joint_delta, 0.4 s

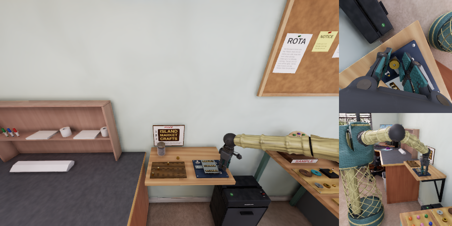R joints 135 75 23 108 -87 -65 0, 605 -562 41, -1 0 -100, -44 90 0, 30. Torso joints 716. Base. Camera 139 -26 729, 88 -24 -41, -26 -96 0

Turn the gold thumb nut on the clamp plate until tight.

R501499498501501501517470 B500500500
